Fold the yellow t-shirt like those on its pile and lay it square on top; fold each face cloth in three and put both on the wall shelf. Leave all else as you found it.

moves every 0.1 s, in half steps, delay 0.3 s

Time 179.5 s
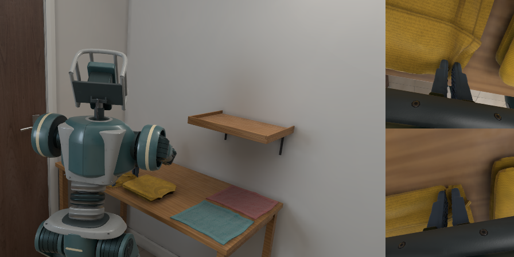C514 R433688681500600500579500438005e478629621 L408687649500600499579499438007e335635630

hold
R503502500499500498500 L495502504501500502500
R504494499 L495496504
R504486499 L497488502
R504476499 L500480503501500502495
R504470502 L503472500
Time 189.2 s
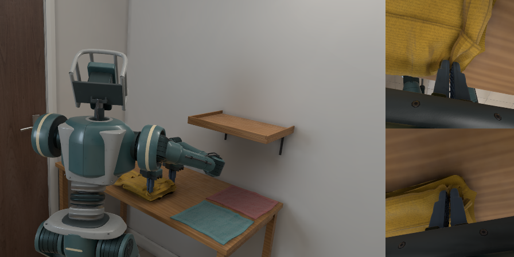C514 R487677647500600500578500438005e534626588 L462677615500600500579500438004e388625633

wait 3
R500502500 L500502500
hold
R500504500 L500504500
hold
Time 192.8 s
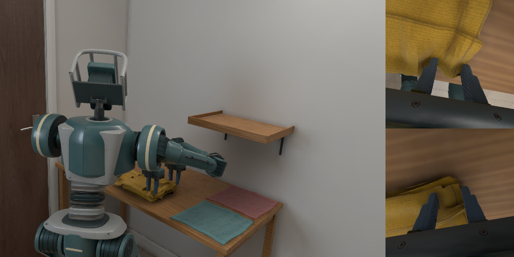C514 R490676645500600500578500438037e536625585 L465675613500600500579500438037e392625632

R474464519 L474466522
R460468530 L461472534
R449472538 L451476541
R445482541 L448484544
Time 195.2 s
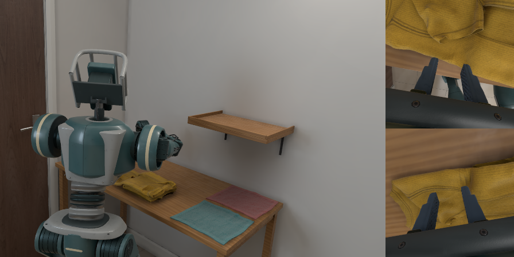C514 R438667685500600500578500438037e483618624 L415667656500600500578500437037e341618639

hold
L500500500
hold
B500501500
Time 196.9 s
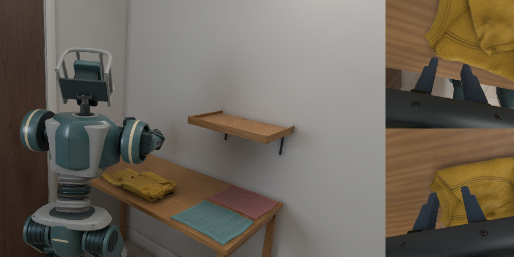C514 R417667701500600500578500438037e461617640 L394667672500600500578500437037e321619654

hold
hold
R500502500 L500502500
R498508501 L498508501
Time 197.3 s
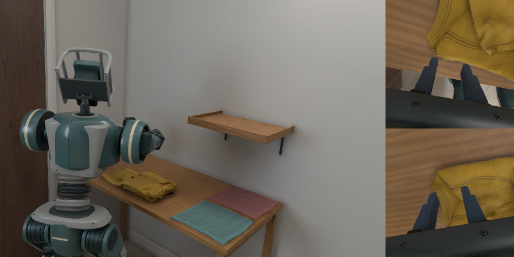C514 R417667701500600500578500438037e461617640 L394667672500600501578500437037e321619654

R497516502 L496518505
R496528505 L496528508
R495538506 L494536509
R494540505 L492540509
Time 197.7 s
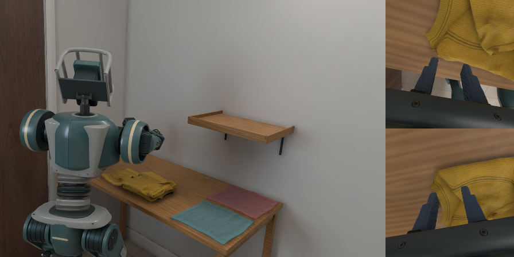C514 R417668701500600500578500438037e461617640 L394668672500600501578500437037e321619654

R494540505 L493540510500498500500
R495540506 L493540510
R493540508 L494538509
R495532506 L495532506
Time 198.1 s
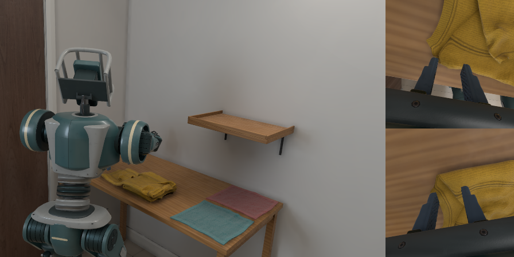C514 R416676702500600500578500438037e458620639 L393676674500600500578500437037e320622653

R497522502 L496524505
R498512501 L498512504
hold
hold
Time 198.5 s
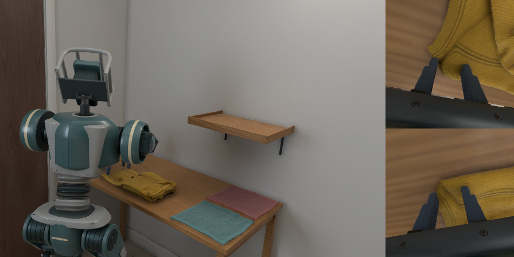C514 R415683704500600500578500438037e454622639 L392683676500600500578500438037e320625651

hold
L500502500
R500504500 L500504500
R500508500 L500508500498500501500
R500510500 L500508500
R500508500 L500508500
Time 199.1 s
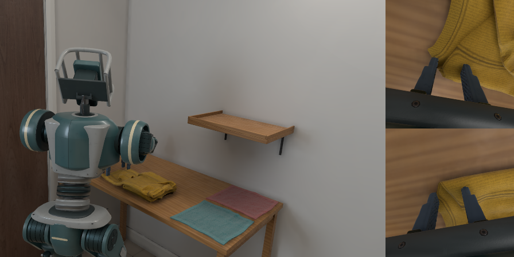C514 R415684704500600500579500438037e453622639 L391684676500600500578500438037e320626651

R500508500 L500508500
R500508500 L502508499
R500508500 L500508500
R500508500 L500508500
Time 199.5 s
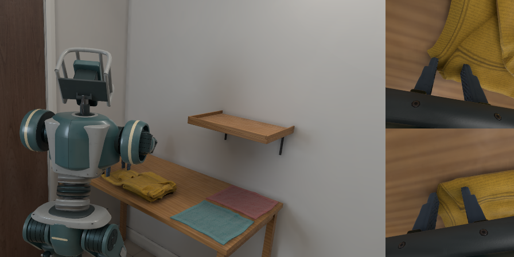C514 R415686704500600500578500438037e452623638 L391686676500600500578500438037e321627651

R500508500 L500508500
R500508500 L500508500
R500510500
R500510500
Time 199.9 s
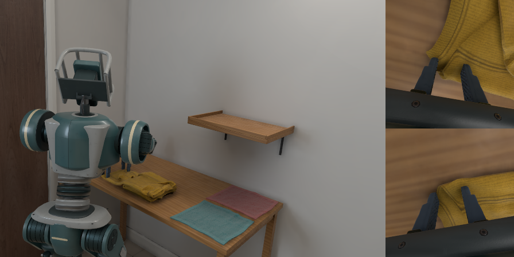C514 R415687704500600500578500438037e452623638 L391687676500600500578500438037e321627651

hold
R500510500500500500496 L500508500500500500496
R502508499 L502508499
R502508499500500503495 L502508499501500502493
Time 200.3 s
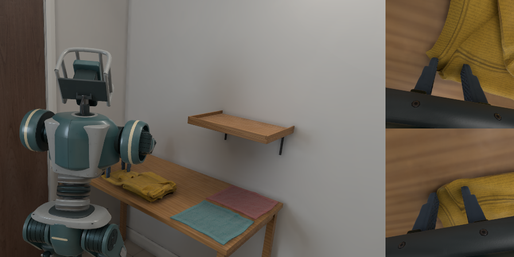C514 R415688704500600500579500438037e451623638 L391687676500600500578500438037e321627651

R503508498 L502508499
R503508498500500500496 L502508499501500502496
hold
R503508498500500500496 L500508497500500500496
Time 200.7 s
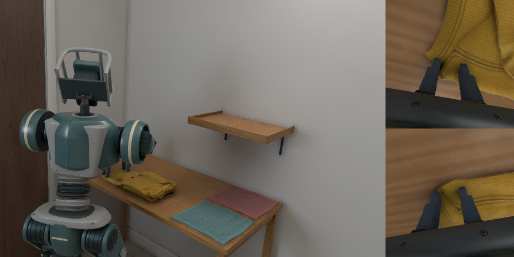C514 R415688703500600500579500438029e452624638 L392687676500600500578500438029e321627651

hold
R503508498500500503496 L502508499500500503495
R505510496
R504510499498502501496 L500508497501500502496
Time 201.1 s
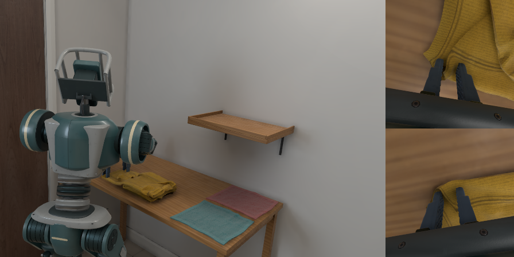C514 R416688703501600500579500438021e453624638 L393687676501600500578500438021e321627651

R505508496 L502508496
R505508496500500500493 L503508498500500500493
R506508495500500500493 L505508496498500501493
R505508496 L502508496
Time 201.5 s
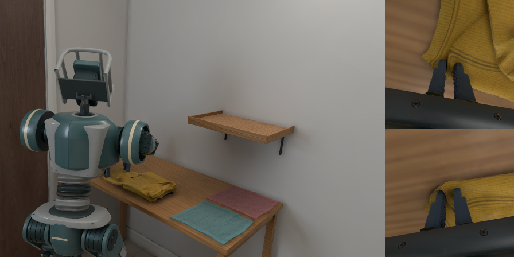C514 R416688702500600500579500438013e454624638 L393687675500600500578500438013e322628651

R504510499 L500508497
hold
hold
hold
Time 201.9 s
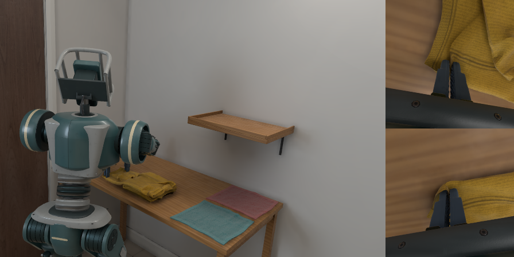C514 R417688702500600500579500438004e456625638 L394687675500600500578500438004e322628651

hold
R504508499
R502500499 L499502498
R502490499 L499492498
R501478502 L497480500
R498464501500500500495 L498466501
R497454500 L498454501
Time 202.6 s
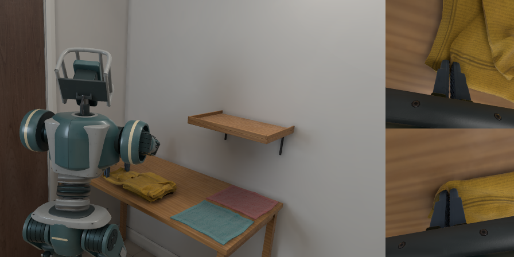C514 R417687702500600500579500438003e456625638 L394687674500600500578500438004e322627651

R500446497 L500446497
R506436495 L504436495
R511428492 L508430491
R515428486 L515428486
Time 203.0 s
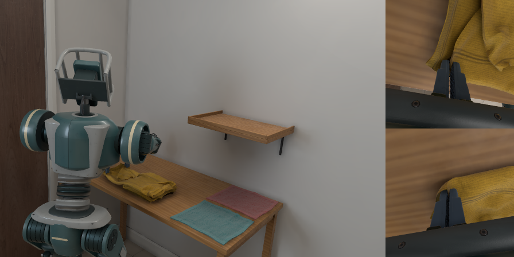C514 R417678702500600500578500438002e459621639 L393678674500600500578500438004e321624652

R518430481 L520430483
R523432478 L525432479e521464515
R528436474 L528436477e524456515
R534438472 L534440472e526448515
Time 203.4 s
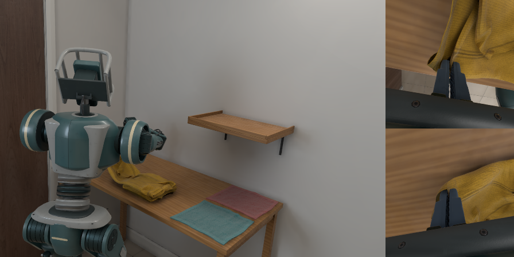C514 R419665700500600500578500438002e464617639 L396665672500600500578500438004e322620654

R539444469e554470492 L537444470e532442513
R541448465e562454489 L542448466e534442512
R544452462e565450484 L543452463e539456509
R543462463e558458482 L541462465e544472505
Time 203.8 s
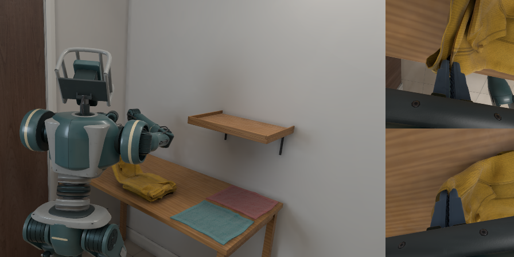C514 R426650693500600500578500438002e476611638 L403650666500600500578500438004e329608658

R538472467e550464480 L539470469e538470504
R533478471e543468481 L535478474e531464502
R528484477e534476485 L528484477e523472501
R522488483e523488488 L521488482
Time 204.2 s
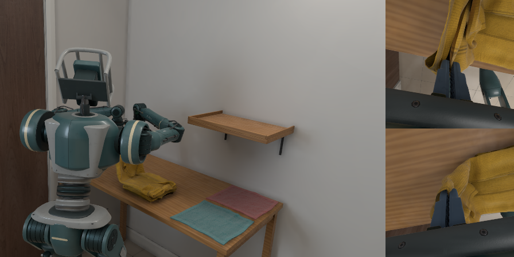C514 R435642686500600500578500438002e488602634 L411641658500600500578500438004e337600659

R516494488499498498500e516496491 L516492488
R508496494e506500495 L508496494
hold
hold
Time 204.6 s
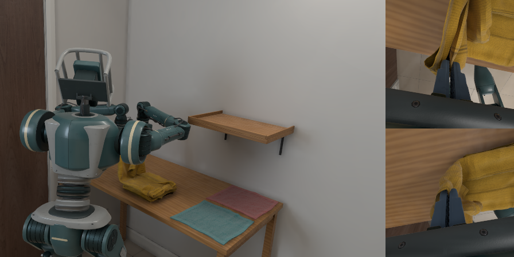C514 R440639682500600500578500438002e493599631 L416639655500600500578500438004e341596659

R500500500
hold
hold
hold
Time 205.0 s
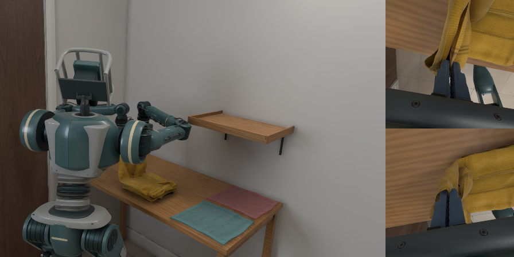C514 R440639682500600500579500438002e494599631 L416639654500600500578500438004e342595659

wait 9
R498500501 L498500501500498500500 B499499500
R495500504 L496500505 B499498499
R490500507 L493498508 B497497498
R487500512 L490500510 B496496498
R485500516 L485500514 B494494497
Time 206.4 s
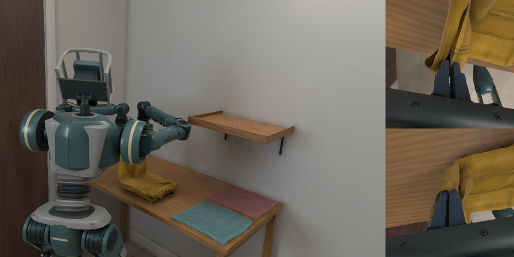C514 R440639681500600500579500438002e494599631 L416639654500600500579500438004e342595659

R482498519501498502500 L482500516500498500500 B493492496
R478500521 L480500520 B492491495
R474500522500498500500 L475500521500498500500 B491491495
R472500526500498500500 L472500523500498500500 B490490494
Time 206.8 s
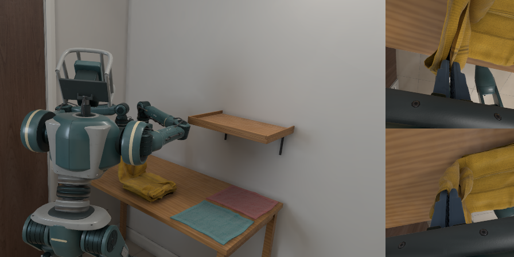C514 R440639682500600499578499438002e493599630 L416639654500600500578500438004e342596657

R469500528 L471500524500498500500 B489489494
R469500528501498502500 L472498526500496500500 B489488494
R469500528500496500500 L473500527 B489488494
R469500528 L472500526500498500500 B489488494
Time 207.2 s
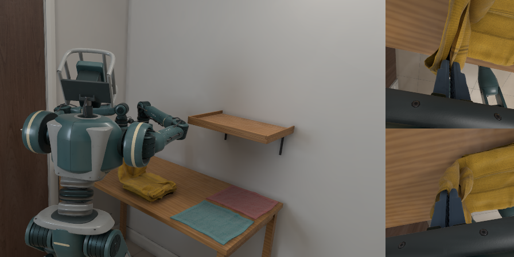C514 R440639682500600499578500438002e491598628 L416639654500600500578500438004e342596654

R469500528502498499500 L470500527500498500500 B489488494
R470500527503498500500 L472498526 B489489494
R472500526501498502500 L475500523500498500500 B490490494
R472500526500496500500 L477500522500498500500 B491490494
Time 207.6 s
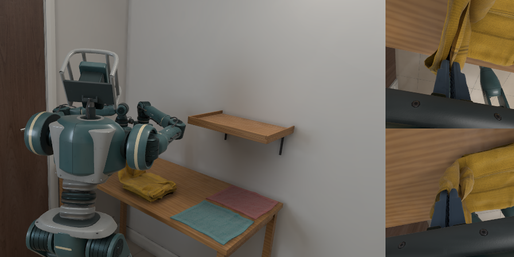C514 R440639682500600499578500438002e487597624 L416639654500600499578500438004e342597649

R475500523 L477500519500496500500 B492491495
R482500519 L482500516 B493493496
R484500515 L485500514 B494494497
R487500512 L488500511 B495495497
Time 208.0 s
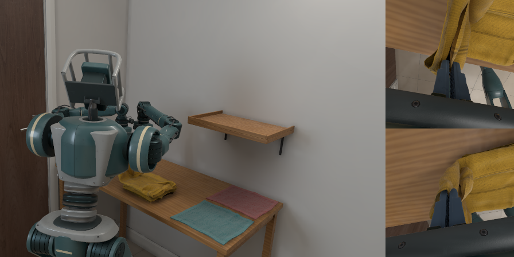C514 R440639682500600500579500438002e483596620 L417638654500600500578500438004e343597644

R492500509500498500500 L493500508 B497496498
L497500502
hold
hold
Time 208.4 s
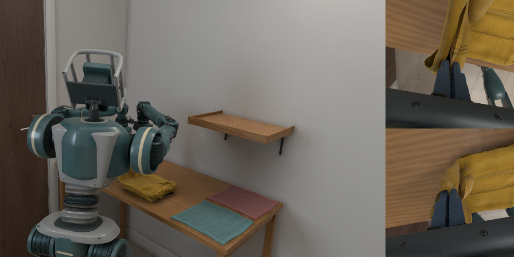C514 R440639681500600500578500438002e479595617 L417638654500600500578500438004e344597641

hold
hold
hold
hold
R503500498 L503500498
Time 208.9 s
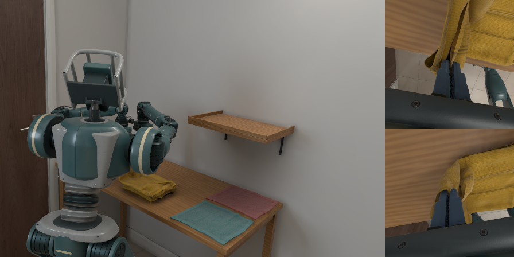C514 R440639681500600500579500438002e478595617 L417638654500600500578500438004e343597641

R506500495502500499500 L506500495502500499500
R510500493503500498500 L510500493503500498500
R513500490505500496500 L513500490505500496500
R515500486505500496500 L516500488505500496500
R519502486506500495500 L519500486506500495500
R524502482506500495500 L524502482508500494500
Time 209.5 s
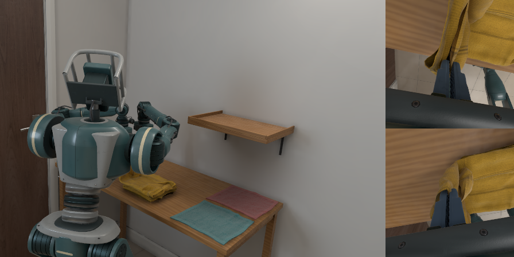C514 R441639681501600501579500438002e481595617 L418638653501600501578500438004e344597641

R526502478508500494500 L527502480508500494500
R528502477508502494500 L529502479508500494500
R529504479507500492500 L529504479508500494500
R531506477507500492500 L529506479508500494500
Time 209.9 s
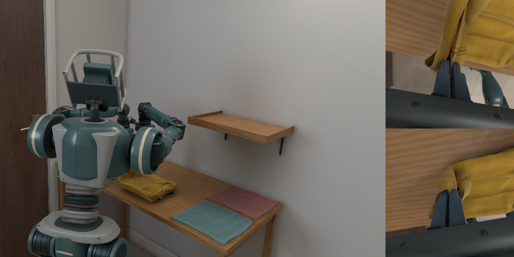C514 R446639677505600506579500438002e491595614 L423639650505600506578500438004e346598642

R529506476506500495500 L529508479506500495500
R529510476505500496500 L531510477506500495500
R529514476505500496500 L531512477505500494500
R532516476505500496500 L531514477505500494500
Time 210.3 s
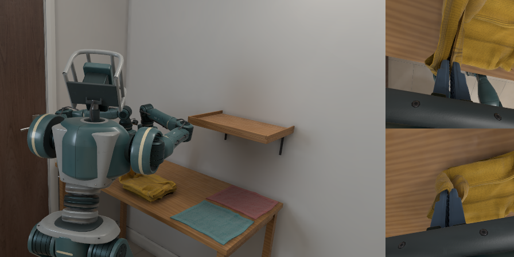C514 R451640673509599512579500438002e498596612 L428639646509599511578500438004e349598642

R532516476504500495500 L531518475505500496500
R532520476504500495500 L534520475503500498500
R534524475 L534522475503500498500
R535528474 L535526474
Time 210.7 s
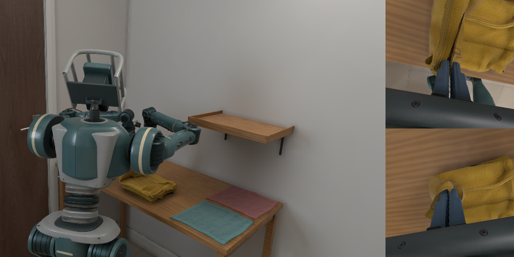C514 R458643667512598516579500438002e508598607 L435642640513598516578500438004e355600642

R536530471 L536532471e540510497
R534532472 L534534472e538512497
R534534475 L534534475e535512497
R531534477498500501500 L531532477498500501500
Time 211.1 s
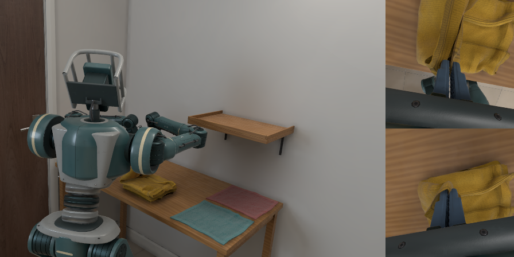C514 R465647662514597518579500438002e514600603 L441647635514597518578500438004e360602642

R528528477497500502500 L529528479497500502500
R526528478495500504500 L526528478495500504500
R526526481495500504500 L525528479495500504500
R526526481494502505500 L526526481495500504500
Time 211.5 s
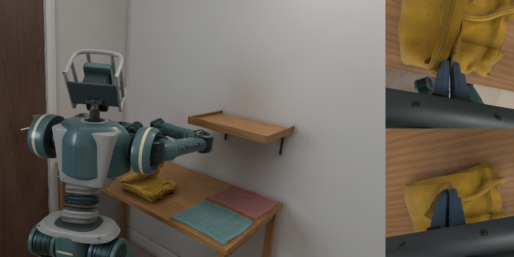C514 R471654657514598517579500438002e521603598 L448654630514598517578500438004e368604641

R524526482494500505500 L524526482494500505500
R522526483494500505500 L524524482494500505500
R521524482492500506500 L522524483492500506500
R520522483492500506500 L522524483492500506500
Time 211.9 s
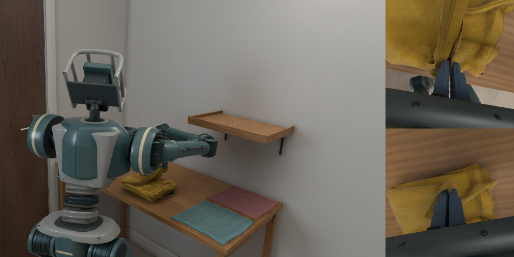C514 R478661652510599513578500438002e527607591 L454660625510599513578500438004e377609639

R519522486492500506500 L520524483492500506500
R518518487492500506500 L515520486491500504500
R514516489492500506500 L513516490491500504500
R510514493492500506500 L511512492492500506500
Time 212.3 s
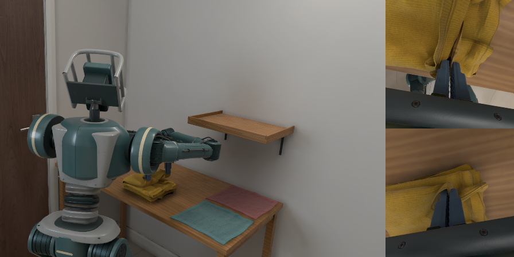C514 R482665649507599508579500438002e529608588 L459665622506599508579500438004e382611637

R508512494494500505500 L508510494494500505500
R508506497495500504500 L505508496495500504500
R503504498 L503506498
R502502499498500501500
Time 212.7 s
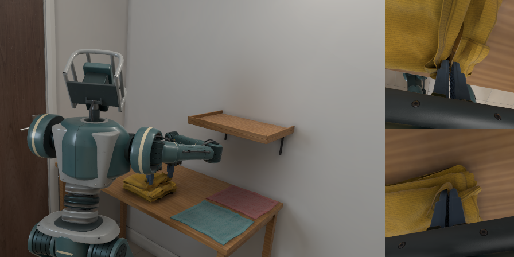C514 R484669646502600502579500438002e531610586 L461668619502600502578500438004e387613635

hold
L502500499
hold
hold
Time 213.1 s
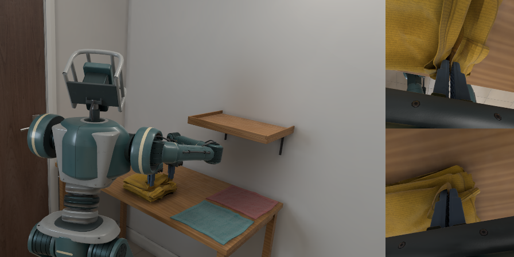C514 R486670646500600500579500438002e531610585 L462670619501600500578500438004e388614634

hold
L500500500498500501500
hold
hold
hold
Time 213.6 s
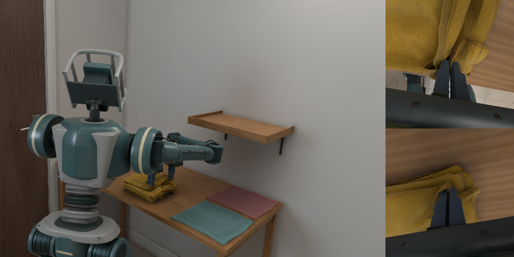C514 R486670646500600500579500438002e531610585 L462670618501600500578500438004e388614634

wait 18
R502508499 L502506499
R503514500 L503510498
R504518499 L503514498
R503516498 L503516498
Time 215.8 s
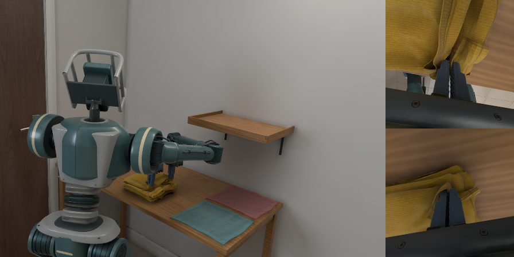C514 R486671646500600500579500438002e531611585 L463670618500600500578500438004e388614634

R505516496 L505516496
R503514498 L505514496
R503510498 L503510498
R502506499501502502512 L502508499501500502510
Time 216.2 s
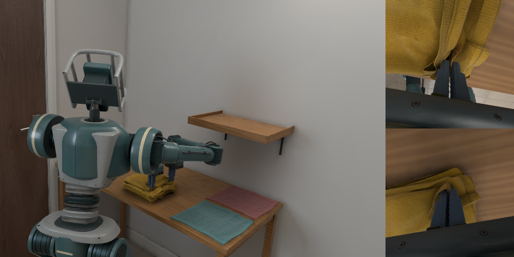C514 R486674645500600500579500438002e531612585 L463673618500600500578500438004e389616633

R502504499
R502502499500500500500
hold
hold
